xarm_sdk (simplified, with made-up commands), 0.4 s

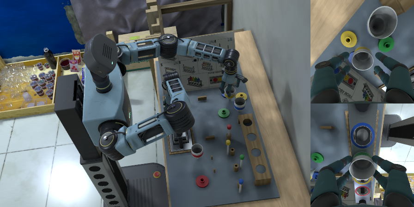R 327 82 168, 0 2 -100, -100 1 0, 43, tips 19 -29 131, 19 29 131, -19 29 131, -19 -28 131. L 617 206 111, 0 0 -100, -71 -71 0, 58, tips 18 37 131, 19 -37 131, -19 -37 131, -19 37 131. Base. Camera 335 -988 1601, -6 62 -79, 99 -8 -14
right.set_servo_cartesian([327.4, 81.9, 167.8, -179.9, 0.9, -90.3])
right.set_gripper_position(324)
right.move_thumb(18.7, -29.4, 130.7)
right.move_index(18.6, 29.3, 130.9)
right.move_middle(-18.6, 29.2, 131.1)
right.move_ring(-18.6, -28.4, 130.8)
left.set_servo_cartesian([616.6, 206.5, 110.6, -179.8, -0.1, -44.9])
left.set_gripper_position(439)
left.move_thumb(18.5, 37.1, 131.1)
left.move_index(18.6, -36.7, 131.1)
left.move_middle(-18.6, -37.2, 131.4)
left.move_ring(-18.6, 37.4, 131.0)
base.move(0.0, 0.0, 0.0)

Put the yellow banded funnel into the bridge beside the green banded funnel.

right.set_gripper_position(410)
right.move_thumb(18.7, -35.5, 130.7)
right.move_index(18.6, 35.4, 130.9)
right.move_middle(-18.6, 34.8, 131.1)
right.move_ring(-18.6, -35.8, 130.8)
left.set_servo_cartesian([615.9, 205.8, 89.5, -179.9, -0.1, -45.4])
left.move_thumb(18.5, 36.9, 131.7)
left.move_index(18.6, -37.1, 131.2)
left.move_middle(-18.6, -37.5, 131.4)
left.move_ring(-18.6, 36.7, 131.7)
